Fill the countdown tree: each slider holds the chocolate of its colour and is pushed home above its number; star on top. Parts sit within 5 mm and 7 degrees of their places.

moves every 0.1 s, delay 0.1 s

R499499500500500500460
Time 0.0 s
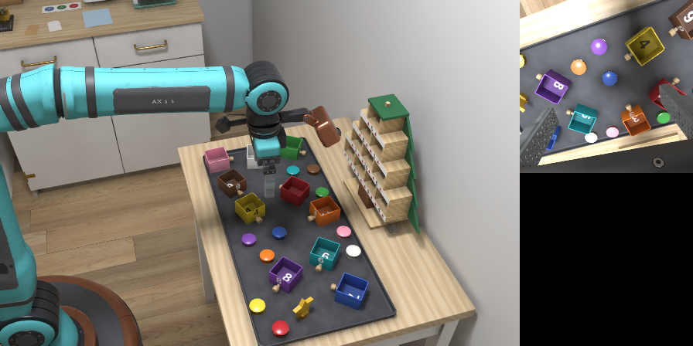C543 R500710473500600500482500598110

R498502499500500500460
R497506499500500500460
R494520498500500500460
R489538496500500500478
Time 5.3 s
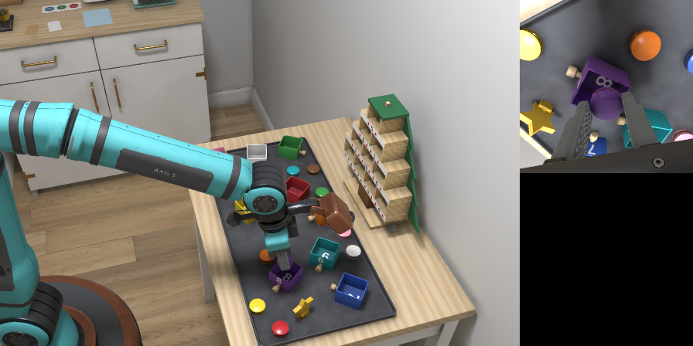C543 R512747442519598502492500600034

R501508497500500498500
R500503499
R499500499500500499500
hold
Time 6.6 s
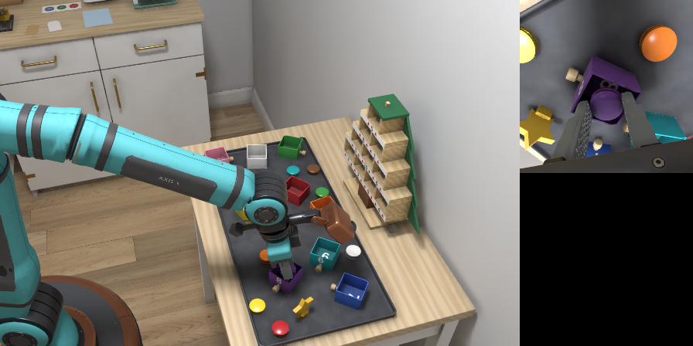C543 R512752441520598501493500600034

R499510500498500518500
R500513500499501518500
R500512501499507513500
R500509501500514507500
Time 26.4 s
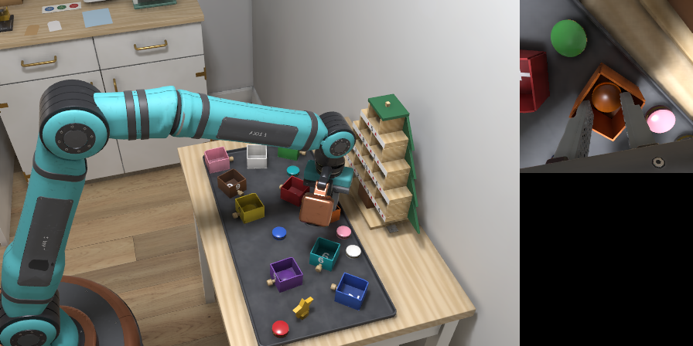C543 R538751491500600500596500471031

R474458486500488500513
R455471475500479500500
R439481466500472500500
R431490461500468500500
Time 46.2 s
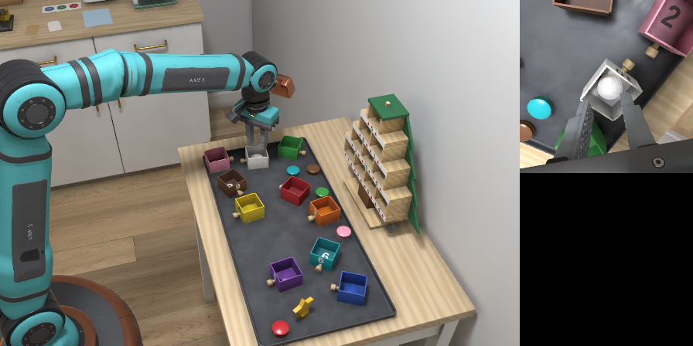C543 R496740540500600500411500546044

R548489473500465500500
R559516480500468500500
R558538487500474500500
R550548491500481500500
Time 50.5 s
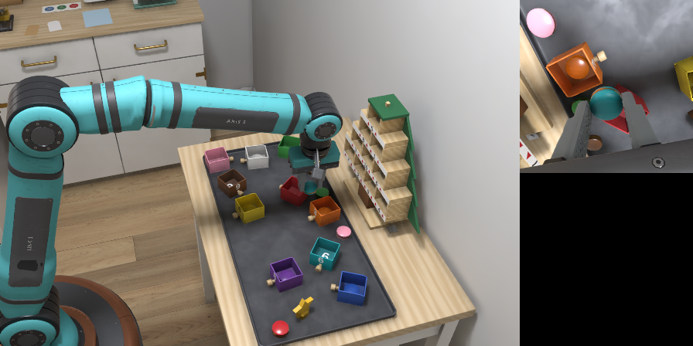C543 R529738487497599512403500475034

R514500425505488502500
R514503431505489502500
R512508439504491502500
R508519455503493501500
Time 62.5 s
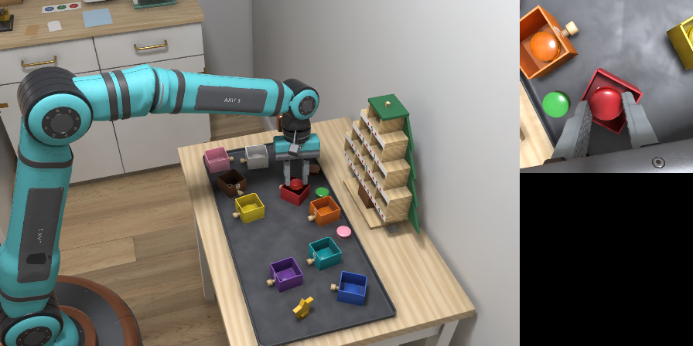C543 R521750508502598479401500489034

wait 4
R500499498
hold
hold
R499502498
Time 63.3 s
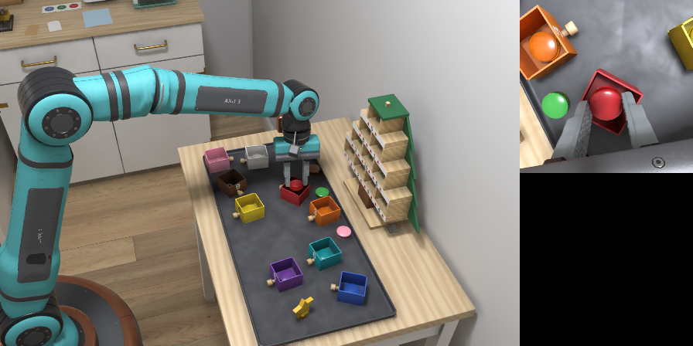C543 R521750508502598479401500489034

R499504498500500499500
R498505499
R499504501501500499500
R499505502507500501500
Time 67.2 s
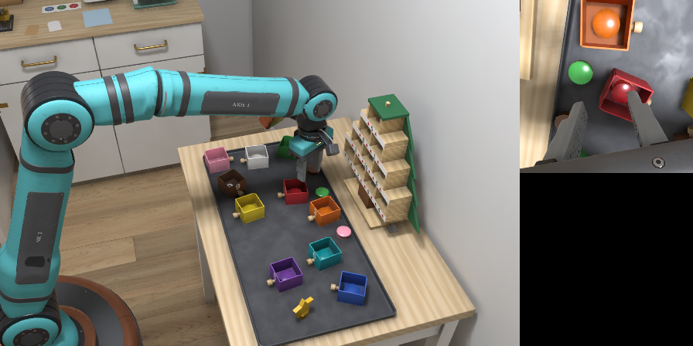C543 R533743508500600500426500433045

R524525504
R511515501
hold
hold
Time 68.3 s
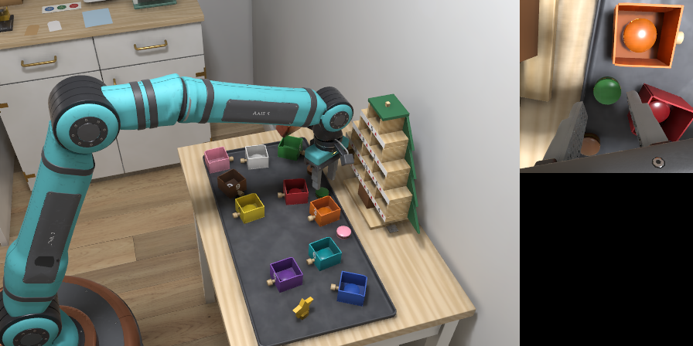C543 R539750509500600500424500435045

R498521499
R498523499
R499519499
R499513499
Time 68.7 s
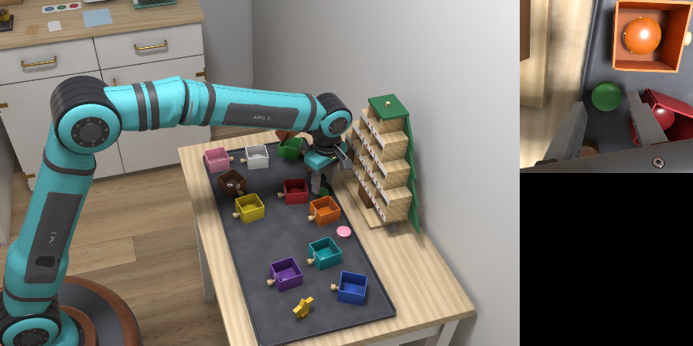C543 R539756509500600500424500435045

R499507499
hold
hold
R500499500500500500487
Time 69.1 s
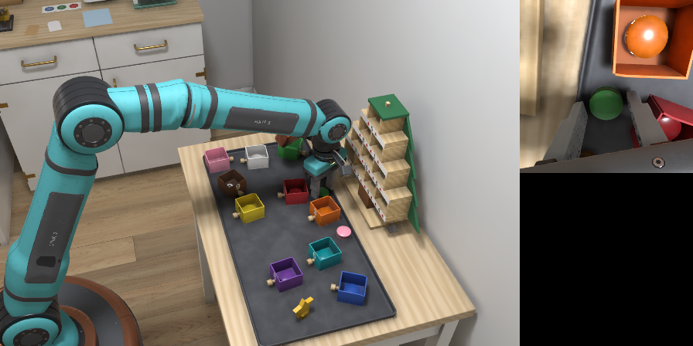C543 R538759509500600500424500435045

hold
hold
hold
R499498499
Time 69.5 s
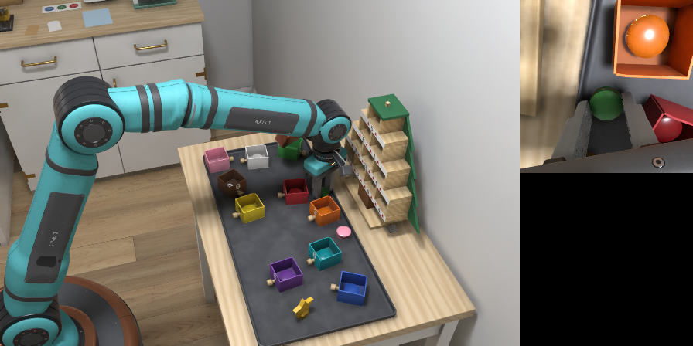C543 R539759509500600500424500435034

R499493500
R497485503500501500500
R493471512501503501500
R488458523503505502500
R483452536504508503500
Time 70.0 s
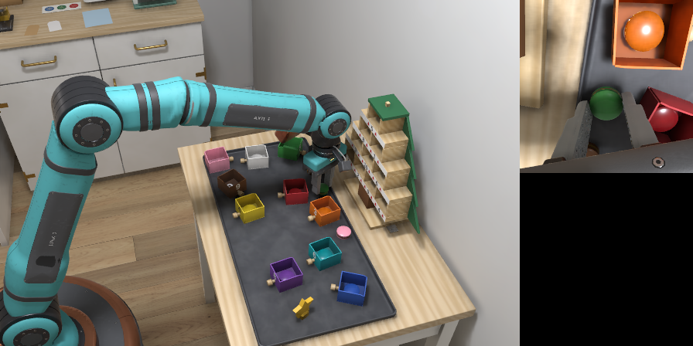C543 R537753512499600500423500436034

R478453547506510504500
R474461555506512504500
R471470562508514505500
R470484565508515505500
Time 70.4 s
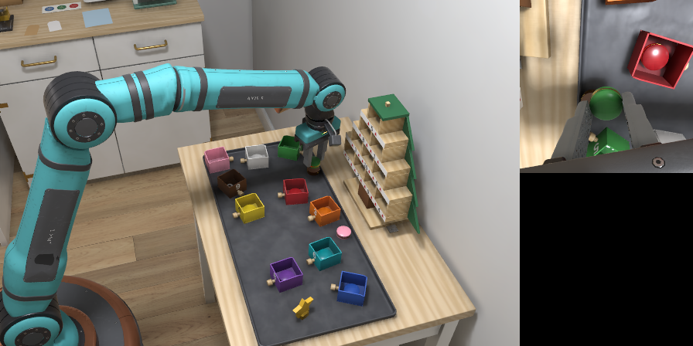C543 R531741527496600506416500445034

R469496566509515505500
R470513563508514504500
R473526557508512504500
R479531542506509503500
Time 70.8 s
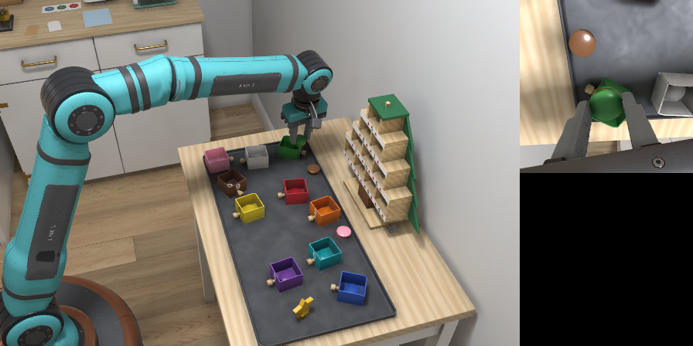C543 R522742546493599515409500458034

R487529527504506502500
R493520513
hold
hold
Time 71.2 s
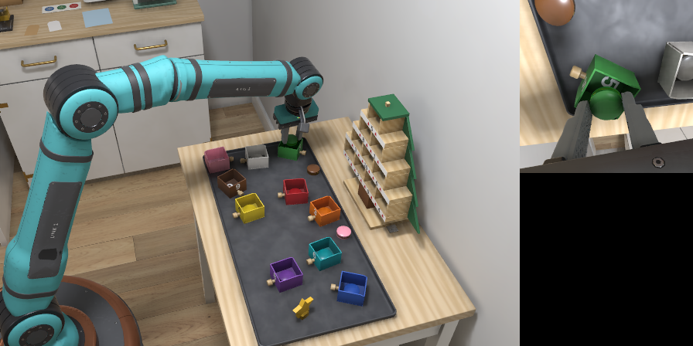C543 R519750553492598518407499463034

hold
R499499500
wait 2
R498501499501500500500
R498504499
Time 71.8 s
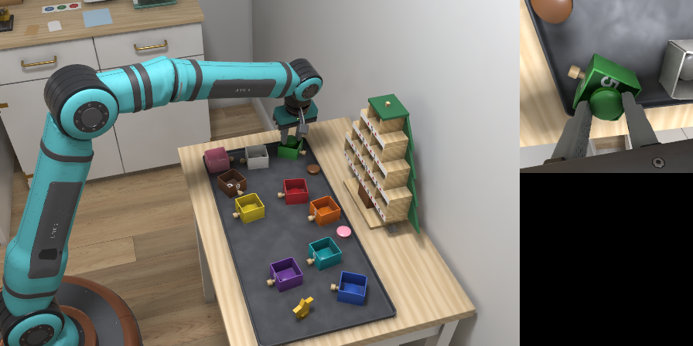C543 R519750553492598519407500463034

R498505498
R499505497499501499500
R500505496493501497500
R500506497487500494500
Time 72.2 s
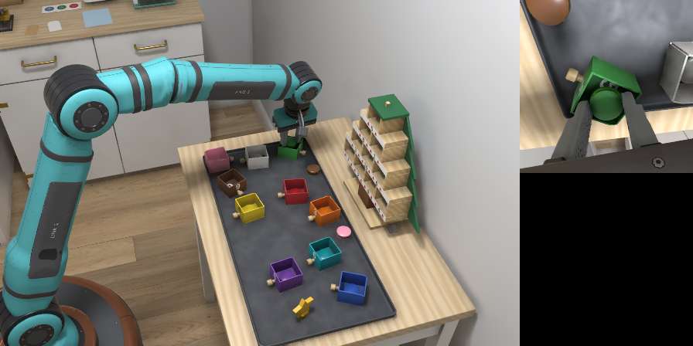C543 R519752553493598518407500464034

R500509499484500493500
R499512500484500493500
R500511500489500495500
R498508499
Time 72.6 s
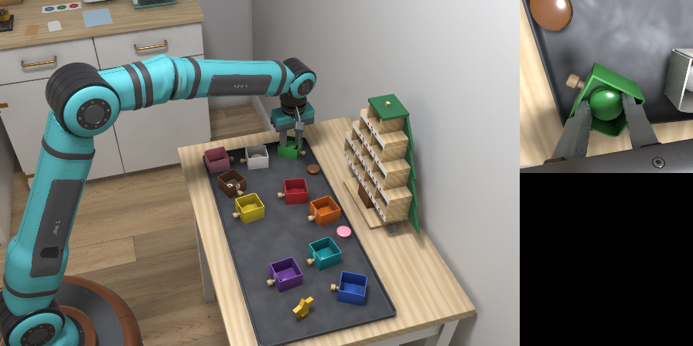C543 R519756553499600503407500463034

R495505498
R492502497499501499500
R489500497500507500500
R488498497500515500500
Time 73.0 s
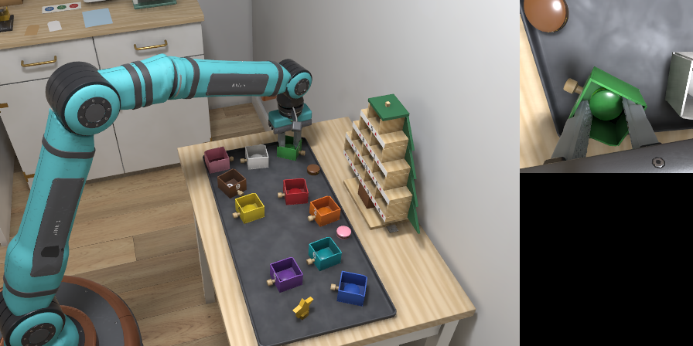C543 R518757552500600500407500464034

R490498498500528500500
R493498498500539500500
R496499499500550500500
R498499499500558500500
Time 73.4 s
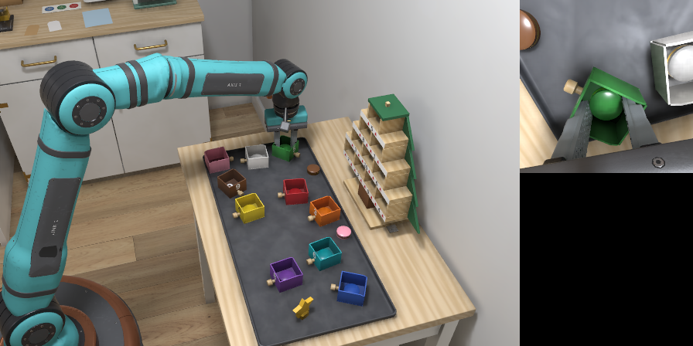C543 R515757552500600500400500497034

R499499499500563500500
R499499499500565500500
R499498499500566499500
R499498499500566499500
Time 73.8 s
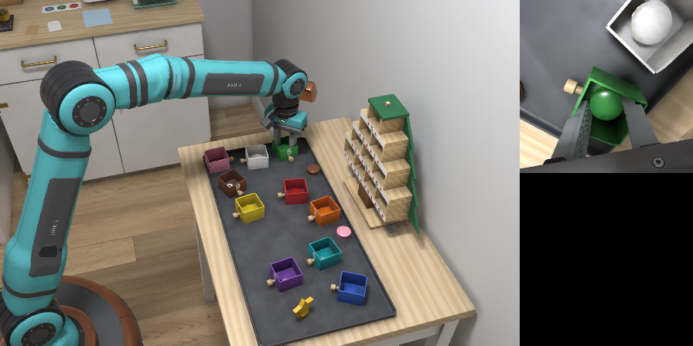C543 R515757552500600500418500558034

R499498499500566499500
R500499499500566500500
R500499499500566500500
R500499499500565500500
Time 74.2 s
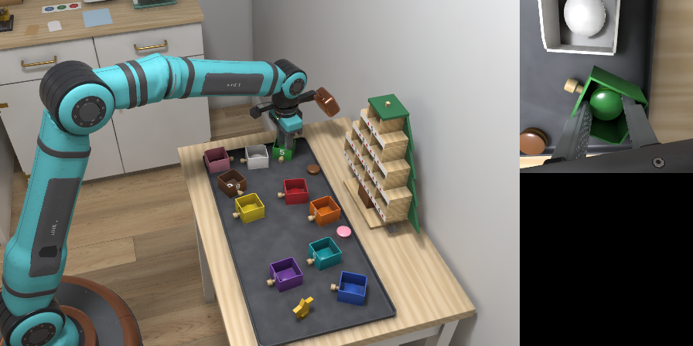C543 R515757552500600500472500596034

R499498499500560500500
R499498499500552500500
R499498499500540500500
R499499500500529500504
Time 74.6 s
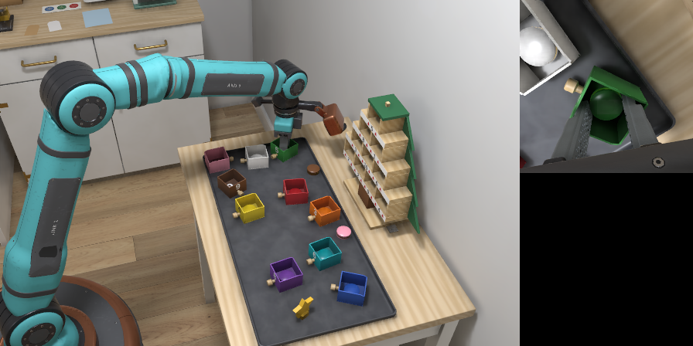C543 R515757552500600500529500596034

R499499500499518500500
hold
R500498499
hold
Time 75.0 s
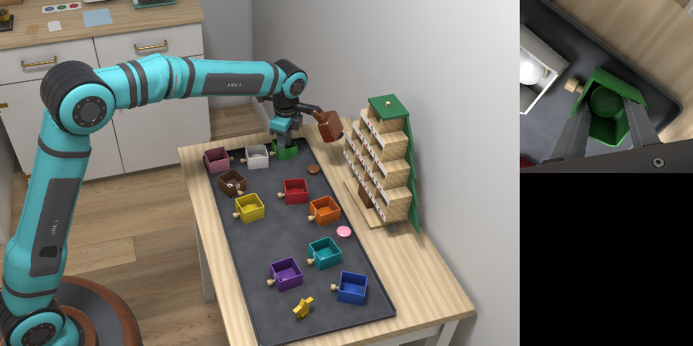C543 R515757552500600500543501590036

hold
R499499499500499500494
hold
hold
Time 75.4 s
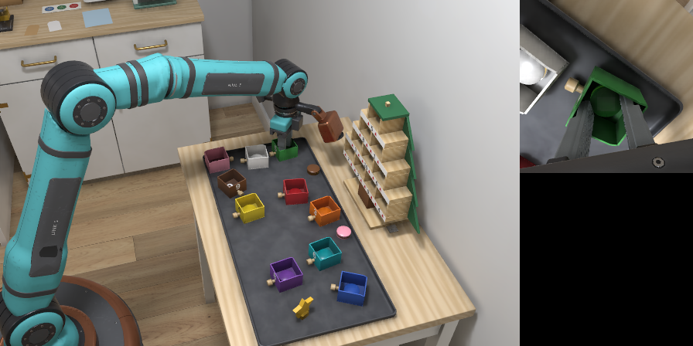C543 R515757552500600499543501590030

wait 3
R500493499
R500486499
R500478499
R499473498501499499500
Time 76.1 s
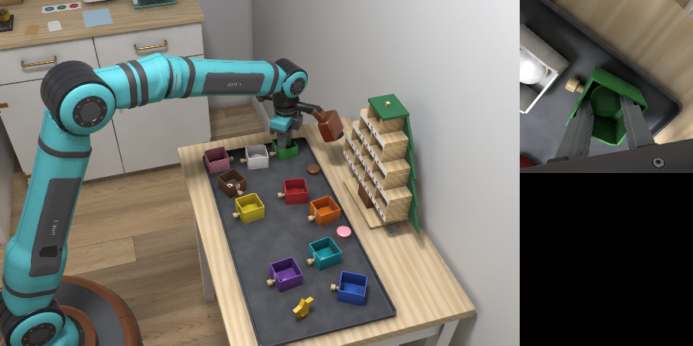C543 R515756552500600499543501590030

R498477493501493500500
R497483488501484500514
R496490479500472500500
R496494473500461500500
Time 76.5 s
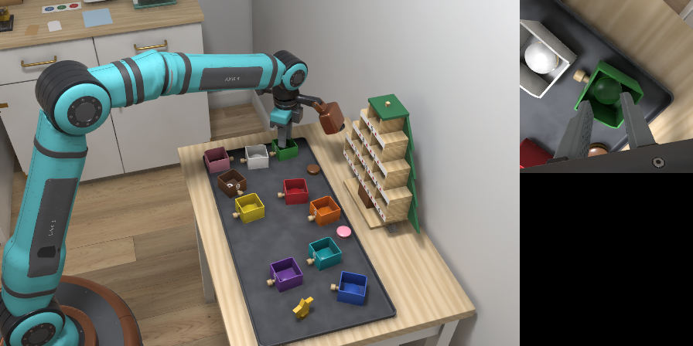C543 R515750550500600500535500594044

R499495468500453500500
R505495466500449500500
R518495469500447500500
R532495472501446500500
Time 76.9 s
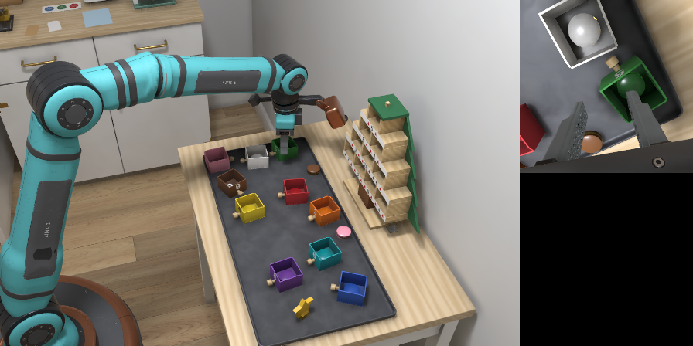C543 R515749542500600500490500600044

R544496476501447500500
R550496480501449500500
R545497484500457500500
R536499488500467500500
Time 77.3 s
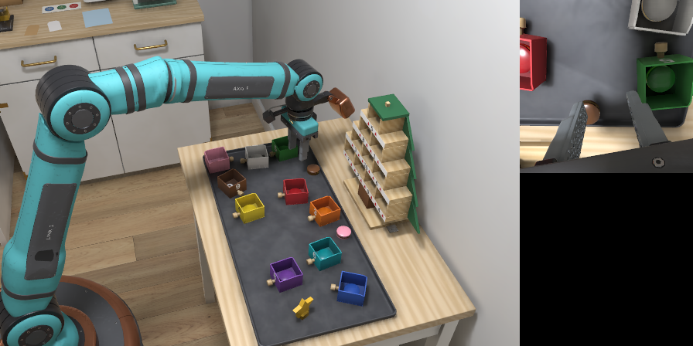C543 R527748535500600500440500580044

R523504492500479499500
R512508495
R504508497
R501505498500498500500
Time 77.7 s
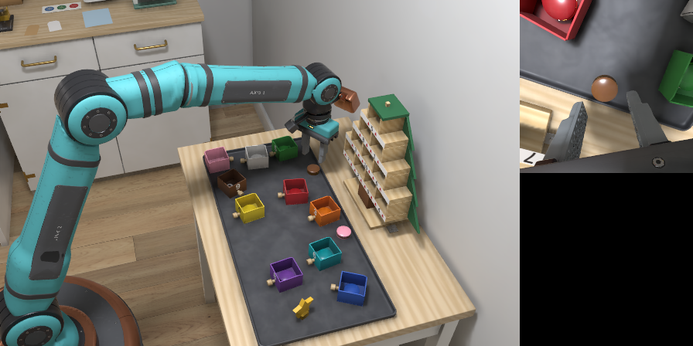C543 R534749533500600500423500564044

hold
hold
hold
hold
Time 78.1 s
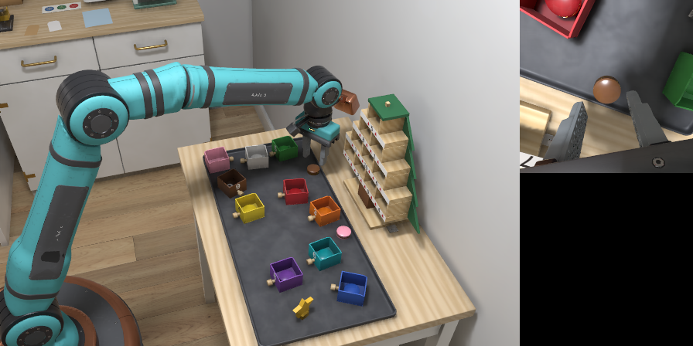C543 R535750532500600500423500563044

R499506499
R498514499
R498521499
R499523499
R499518499
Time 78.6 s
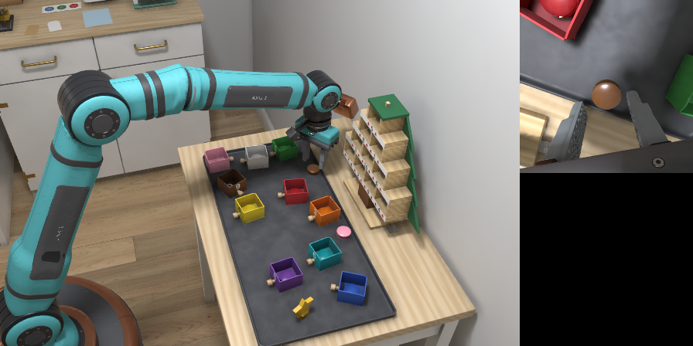C543 R534755532500600500423500563044

R499513499
hold
hold
hold
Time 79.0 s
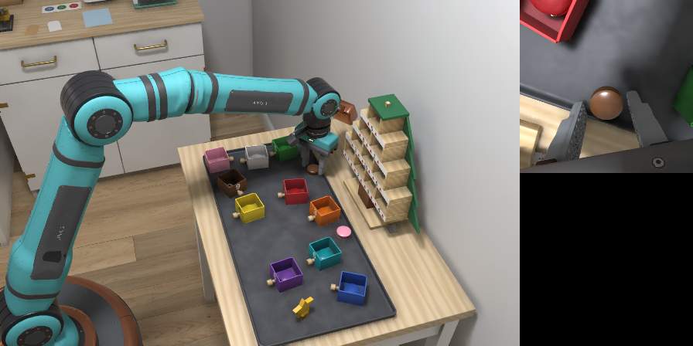C543 R534759532500600500423500563044

R500499499500500500487
hold
hold
hold
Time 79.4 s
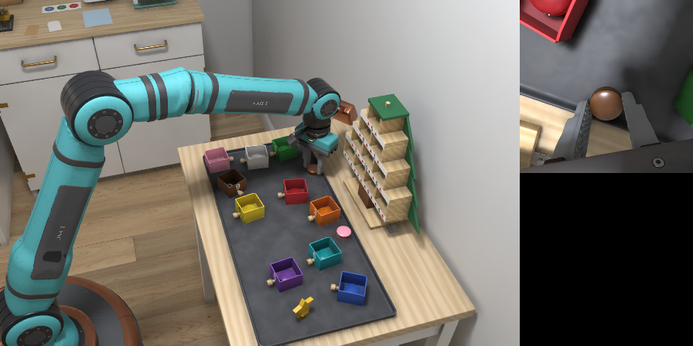C543 R534759532500600500423500563034

R499498499
R499493499
R499486499
R499472499
R499461499
R498457499
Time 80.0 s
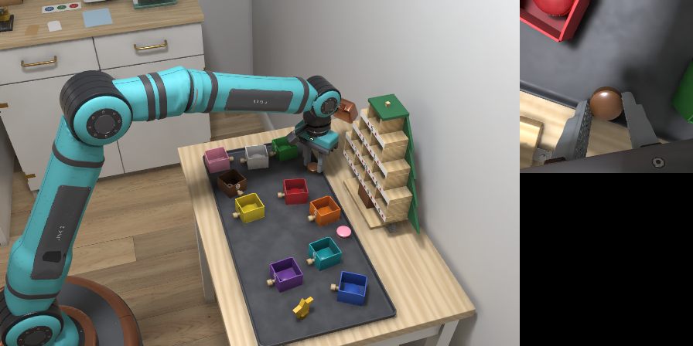C543 R534755532500600500423500563034

R496461498500499499500
R486472496501497499500
R474482492502494498500
R459490488504490497500
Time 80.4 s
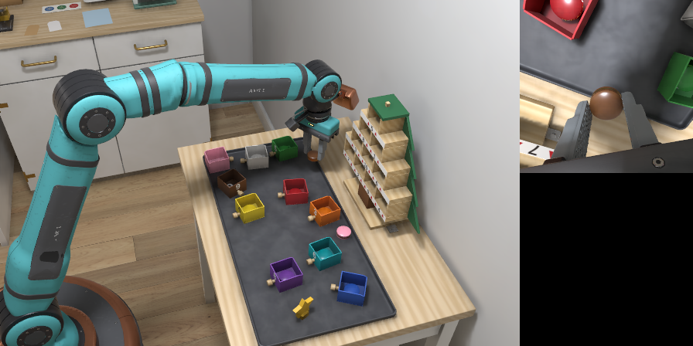C543 R533745532500600500422500562034

R446494484505487497500
R437497481506484496500
R430498480507483497500
R427499479507482497500
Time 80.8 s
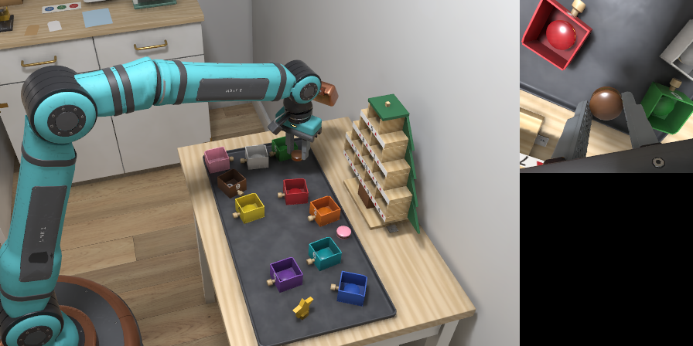C543 R518743528503600505414500552034

R426499479507482497500
R427499478507482497500
R429499479507482498500
R436500481507484498500
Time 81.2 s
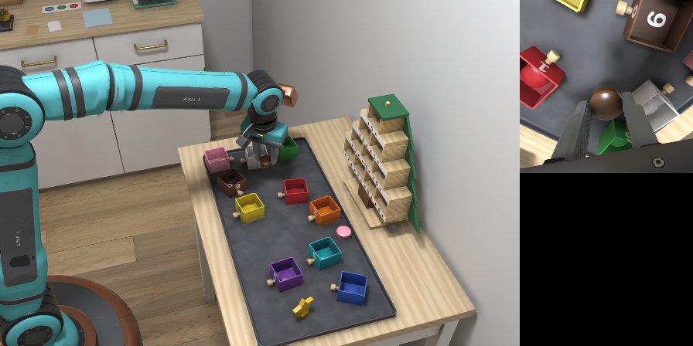C543 R497743522506599513406501535034

R445502484506486499500
R461507488
R476513492503494500500
R488517496
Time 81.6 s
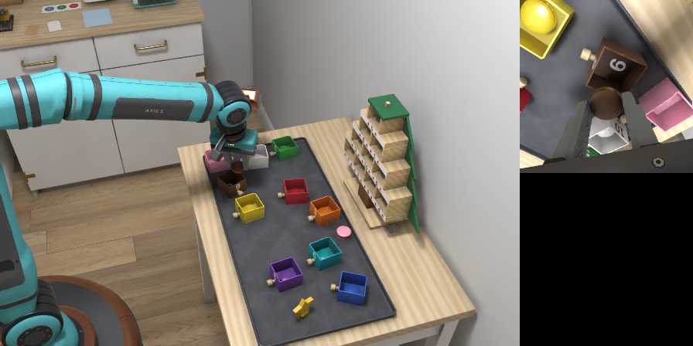C543 R481744518505598519402501522034

R494519498
R497514499
hold
hold
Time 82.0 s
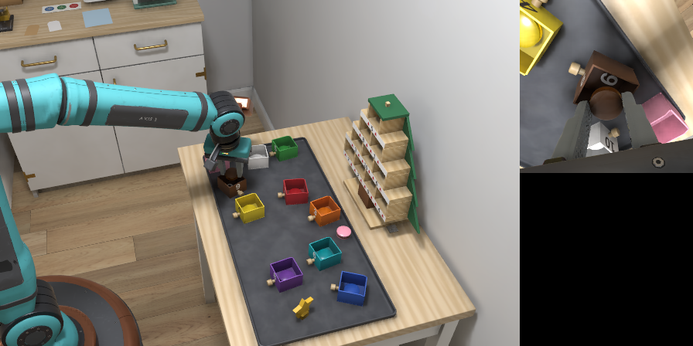C543 R479749517504598520402500520034

hold
hold
R499502499499500500500
R499505499
R499506497
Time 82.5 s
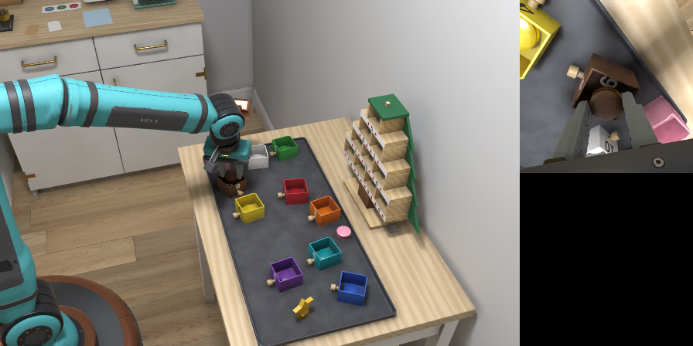C543 R479750517504598520402500520034

R499505496499500500500
R499505496493500501500
R499506498486500503500
R499510500482500503500
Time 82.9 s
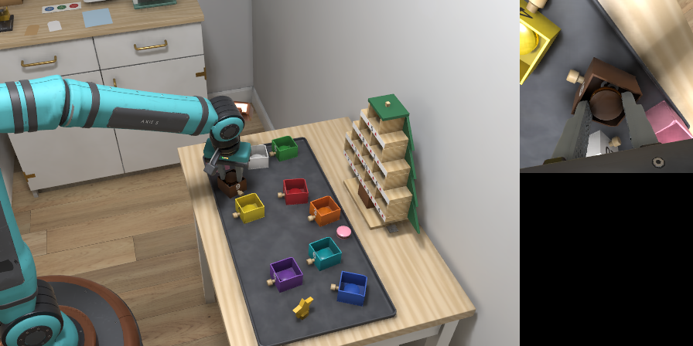C543 R479752516504598517402500520034

R500512501483500503500
R499512500488500502500
R500509499
R503505500
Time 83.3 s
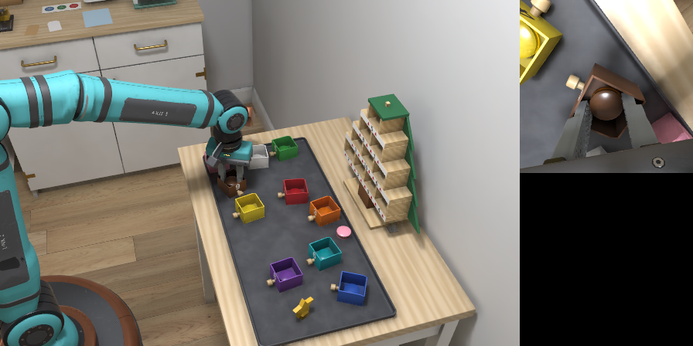C543 R479756517500600501402500520034

R507502501499501500500
R510500501500507500500
R512499501500515500500
R509499501500528500500
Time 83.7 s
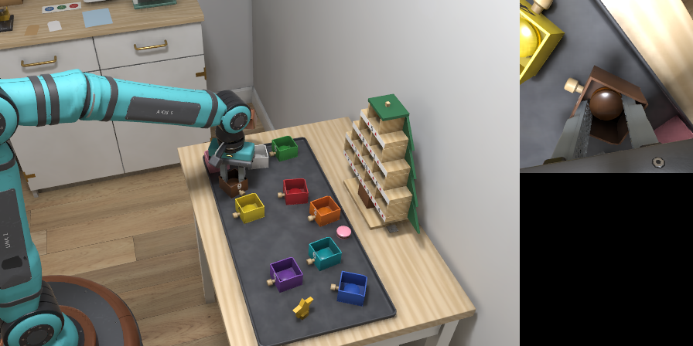C543 R481757517500600499403500523034

R505499500500541500500
R502499500500553500500
R500498500500562500500
R500499500500567499500
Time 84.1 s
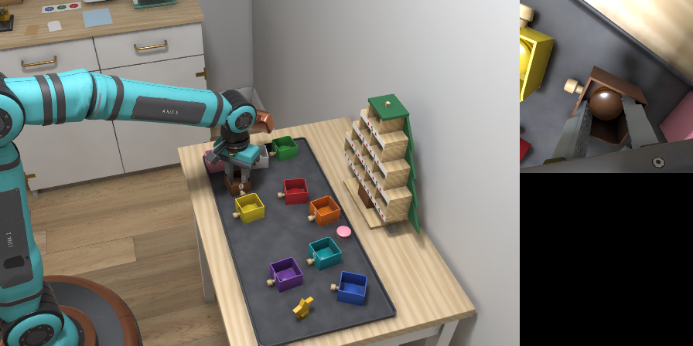C543 R483757517499600499419500559034

R499499499500569499500
R499499499500570499500
R499499499500569500500
R499499499500564500500
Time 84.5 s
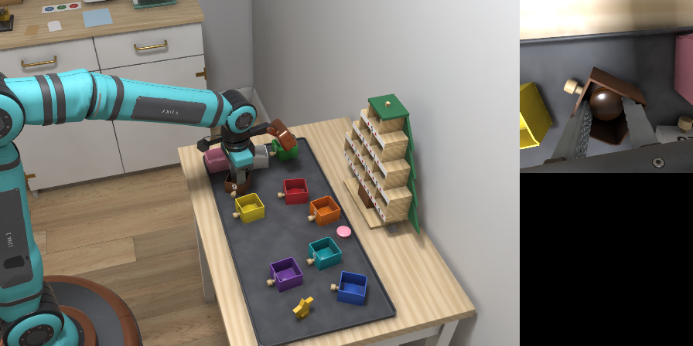C543 R483757517500600500476500597034

R499499499500555500500
R499498499500543500500
R499498499500531500504
R500499499500519500500
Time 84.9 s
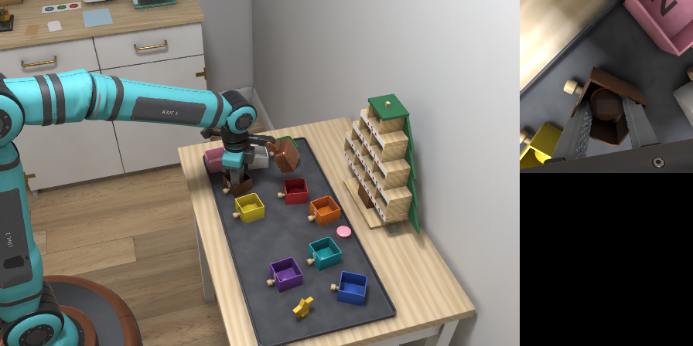C543 R482757517500600501532500595035

hold
hold
hold
R499499500
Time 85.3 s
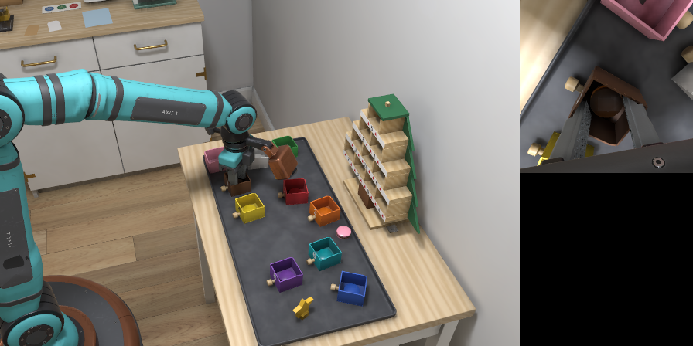C543 R483757517500600501543500590036

R499499500499500500494
hold
hold
R499499499500500500500
